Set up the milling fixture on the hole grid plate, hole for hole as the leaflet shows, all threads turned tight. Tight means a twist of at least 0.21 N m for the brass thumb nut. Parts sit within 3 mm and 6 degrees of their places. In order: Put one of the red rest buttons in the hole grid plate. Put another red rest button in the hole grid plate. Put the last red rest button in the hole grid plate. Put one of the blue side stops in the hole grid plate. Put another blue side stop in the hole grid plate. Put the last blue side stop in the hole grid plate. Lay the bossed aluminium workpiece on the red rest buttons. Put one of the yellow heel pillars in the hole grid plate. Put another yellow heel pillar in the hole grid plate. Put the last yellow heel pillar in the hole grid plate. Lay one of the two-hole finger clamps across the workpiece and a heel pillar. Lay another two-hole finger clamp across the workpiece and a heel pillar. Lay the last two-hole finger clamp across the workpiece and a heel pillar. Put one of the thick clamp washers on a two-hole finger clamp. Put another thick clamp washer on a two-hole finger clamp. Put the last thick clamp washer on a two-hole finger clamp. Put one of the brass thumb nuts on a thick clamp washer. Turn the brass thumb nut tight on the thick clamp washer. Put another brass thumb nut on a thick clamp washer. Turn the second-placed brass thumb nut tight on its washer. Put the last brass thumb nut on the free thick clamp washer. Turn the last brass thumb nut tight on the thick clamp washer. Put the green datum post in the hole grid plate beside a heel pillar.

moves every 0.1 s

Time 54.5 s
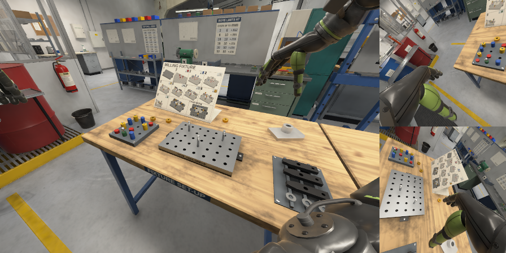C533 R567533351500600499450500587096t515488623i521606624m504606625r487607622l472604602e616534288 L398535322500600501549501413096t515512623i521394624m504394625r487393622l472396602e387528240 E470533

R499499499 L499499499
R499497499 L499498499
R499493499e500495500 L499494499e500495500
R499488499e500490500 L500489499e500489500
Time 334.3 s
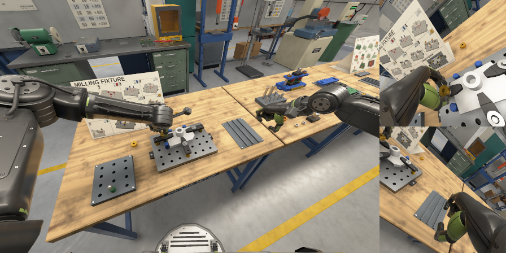C546 R582606349499600500456500590021t516521606i517572608m506544574r490540566l479539560e631553261 L472624354500600499538500407024t516473624i524434625m506433625r490460561l479460556e416544307 E499546

L498499498500549499500t499487497r500500497l501499498e464494481
L498499498500549499500r500499497l500500498
L498499499500547499500
L498499499500539499500r500499497l500500498e484495488
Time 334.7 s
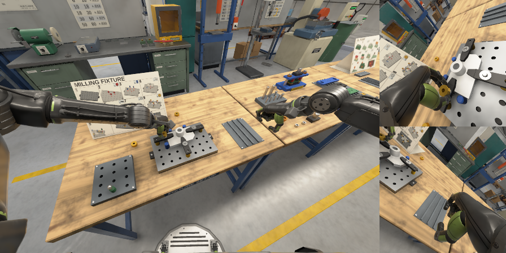C546 R582606349499600500456500590021t516521606i517572608m506544574r490540566l479539560e631553261 L472623354500600500467500406024t516473624i524434625m506433625r490459558l479460553e402542299 E499546

L498499499500531499500e497485494
L498499499499527500500
L498499499499525500500t499488497m500507498r500499499l500499499
L498499500500523499500e496507499
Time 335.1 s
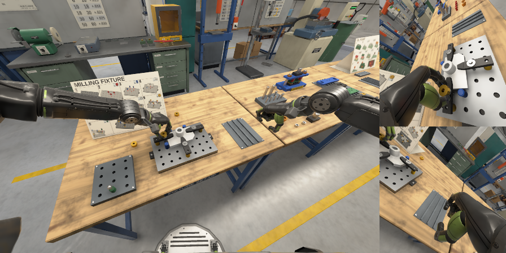C546 R582606349499600500456500590021t516521606i517572608m506544574r490540566l479539560e631553261 L471623354499600500431499427024t515473624i524434625m506433625r490459557l478459552e401536297 E499546

L498499500500522499500e488525498
L497499499500521499500r499498499e485536497
L498499499500522500500e489538498
L498499499499528500500e495543501
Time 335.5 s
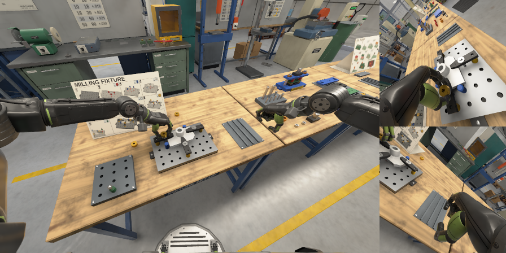C546 R582606349499600500456500590021t516521606i517572608m506544574r490540566l479539560e631553262 L471623354500600500411500454024t515473624i524434625m506433625r490457556l478458551e396549296 E499546

L498499499499535500500e504546504
L497500499500539500500
L497500499500544500500
L498499499500549500500t497488496
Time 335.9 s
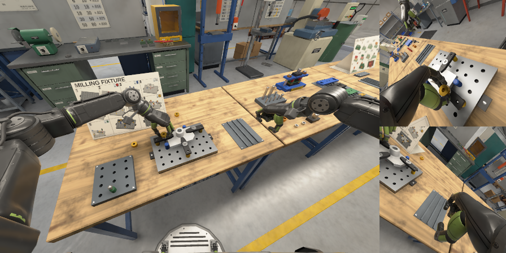C546 R582606349499600500456500590021t516521606i517572608m506544574r490540566l479539560e631553262 L471624354500600500401500515024t517472624i524433625m506433625r490457556l478458551e401565300 E499546

L498499499500550500500
L498499500500549500500
L499499500499544500500e552497522
L499498499499534501500
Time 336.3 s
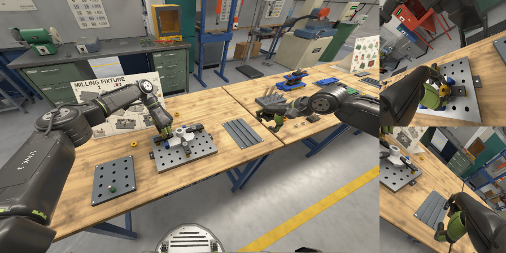C546 R582606349499600500456500590021t516521606i517572608m506544574r490540566l479539560e631553261 L471624354501600500433501574024t517472624i524433625m505433625r490457556l478458551e421566309 E499546

L498498498500519501500
Lt494488497i500508498
hold
hold
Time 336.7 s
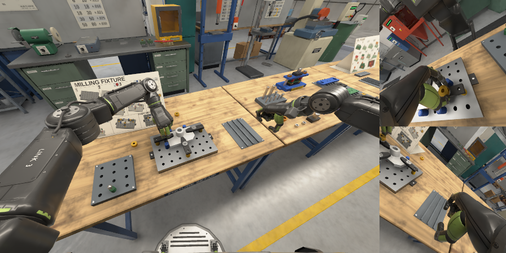C546 R582606349499600500456500590021t516521606i517572608m506544574r490540566l479539560e631553261 L470624354500600499441501580023t515472624i524436625m506432625r490457556l478458551e426565311 E499546

L500499500501497500500t497492498i499503499m500505498
L500499500501493500500t500498500i499500500m500502500
L500499499501483500500t501502500i499498500m500499500e483498496
L500499499500472500500t501504500i500496500m500497500
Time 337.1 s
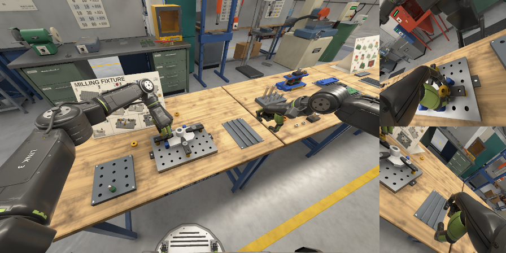C546 R582606349499600500456500590021t516521606i517572608m506544574r490540566l479539560e631553262 L470624354500600500426500568027t515474624i524433625m506431626r490457556l478458551e422565310 E499546

L499499499500465500500
L499499499501461500500t500502500e462498483
L500499498501459500500
L500499498500459499500
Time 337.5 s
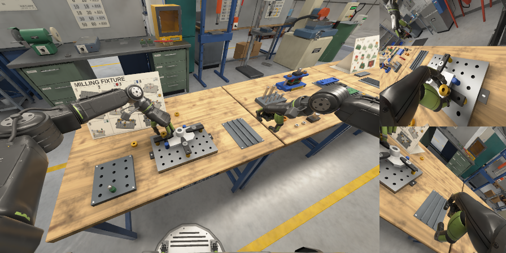C546 R582606349499600500456500590021t516521606i517572608m506544574r490540566l479539560e631553261 L471624354499600500401499515032t516476624i524431625m506429625r490457556l478458551e406564302 E499546

L500499498500459499500i500499500r500501501l500500501e472491482
L500498498501462499500r500502504
L500498498501477499500
Lt499501500i499499500m501500500l501502503
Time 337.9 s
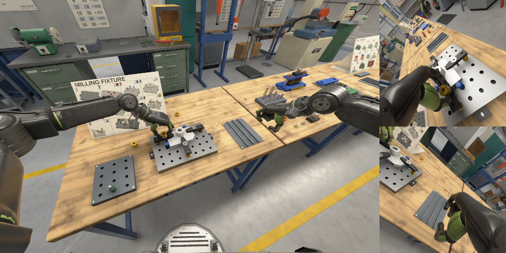C546 R582606349499600500456500590021t516521606i517572608m506544574r490540566l479539560e631553262 L471623354500600500404500472032t516477624i524430625m506429625r490459559l478458552e396560296 E499546

Lr500500502l500501503
Lr500500502l501503504
Lt500496500i500504500m500505500r500501506l501501505
hold
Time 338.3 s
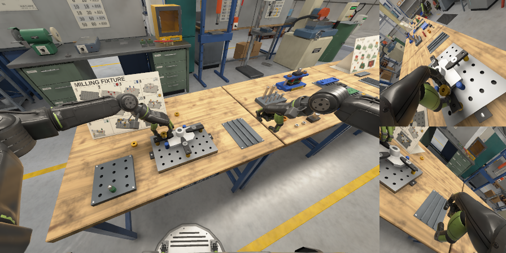C546 R582606349499600500456500590021t516521606i517572608m506544574r490540566l479539560e631553262 L471623354500600500404500472030t515476624i524431625m506431626r490459564l479461558e396560296 E499546

Lm500505500
Lt500497500i500504500m500500499
Lt500501500i500504500
Lt500495499i500502499m500505498
Lt501482495i499507498m499512497r500500498l500500498
Lt502474491i498511496m499515495r500500497
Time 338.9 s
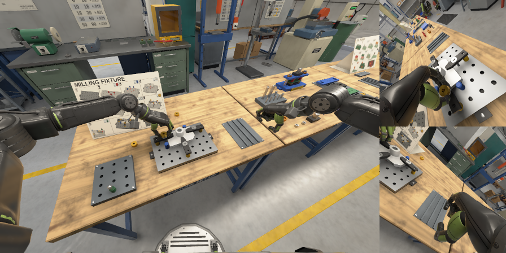C546 R582606349499600500456500590021t516521606i517572608m506544574r490540566l479539560e631553261 L471623354500600500404500472024t515473624i524434625m506433625r490460565l479461558e396560296 E499546

Lt502476492l501500497
L499499499500503500500t502476492i498511497r500500497
L499499499500507500500m500514495r500500497l501499497
L499500499500509500500
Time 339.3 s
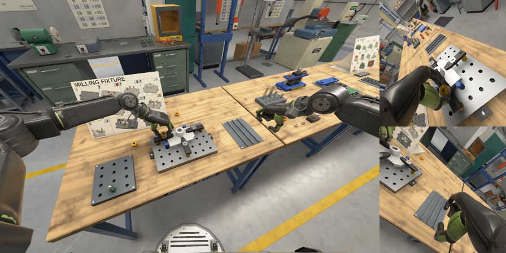C546 R582606349499600500456500590021t516521606i517572608m506544574r490540566l479539560e631553262 L471623354500600501402500479023t516472624i523434625m505433625r490460561l479460555e397561296 E499546

L499500499500510500500i499512496r500500497l500500498
L499499499500509500500t500475491i499513496l500500498
L499499499500509500500t500471489i498515495m500515494r500499497e506500504
L499499498500510500500t499468487i498516495m500516494l500499498
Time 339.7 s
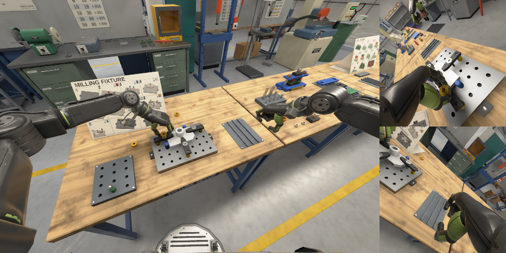C546 R582606349499600500456500590021t516521606i517572608m506544574r490540566l479539560e631553261 L471624354500600501400500493023t519472624i523434625m505434625r490459558l479460553e399563298 E499546

L499499498500510500500t499467486i498517494m500517493r500499498
L498500499500509500500t498467486r500499498
L499499499500509500500t497467486r500499499l500499499
L499499499500510500500
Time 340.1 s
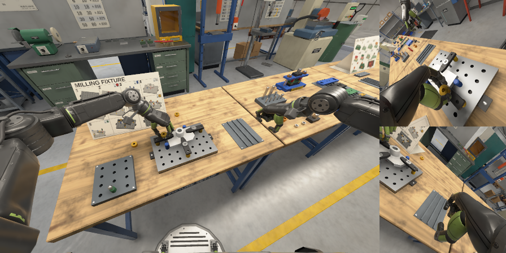C546 R582606349499600500456500590021t516521606i517572608m506544574r490540566l479539560e631553262 L471624354500600501400500506021t520471624i524435625m505434625r490458556l478459551e401564300 E499546

L499499499500509500500t495468486r500498499
L499499499500507500500
L499499499500505500500
L499499499500504500500t493468486
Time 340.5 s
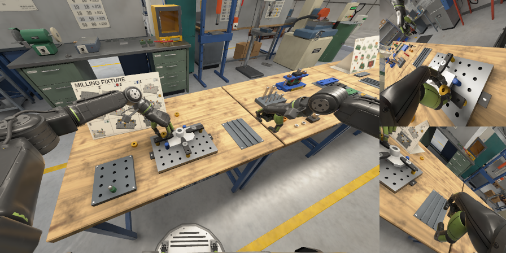C546 R582606349499600500456500590021t516521606i517572608m506544574r490540566l479539560e631553261 L471624354500600500401500515021t521470624i524435625m505434625r490457556l478459551e404565301 E499546

L499499499500504500500
L499499499500504500500
L499499499500503500500t492469486
L499499499500503500500
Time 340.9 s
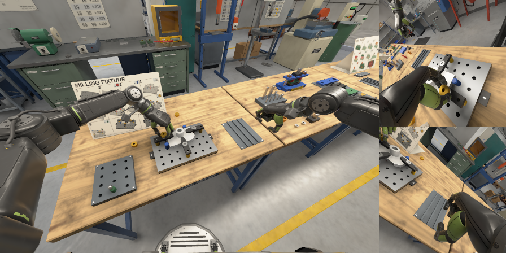C546 R582606349499600500456500590021t516521606i517572608m506544574r490540566l479539560e631553262 L471624354500600500402500519021t521470624i524435625m505434625r490457556l478459551e404565302 E499546

L499499499500504500500t491469486
L499499499500504500500
L499499499500504500500t490469486i497516495
L499499499500504500500
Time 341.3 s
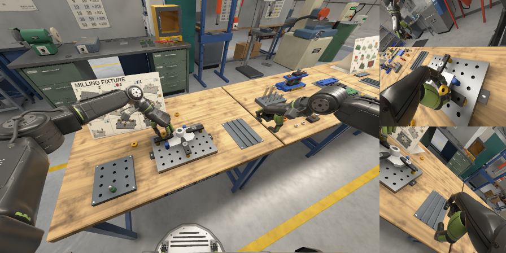C546 R582606349499600500456500590021t516521606i517572608m506544574r490540566l479539560e631553262 L471624354500600500403500524021t520470624i524435625m505434625r490457556l478459551e406565302 E499546

L499499499500504500500
L499499499500504500500t489469486
L499500499500504500500
L499500499500504500500
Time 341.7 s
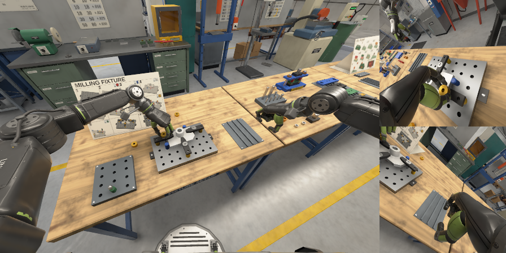C546 R582606349499600500456500590021t516521606i517572608m506544574r490540566l479539560e631553262 L471624354501600500404501528021t519470624i524435625m505434625r490457556l478459551e407566303 E499546

L499499499500504501500t488469486
L500499500500504501500
L500499500500504500500
L499499500500504500500
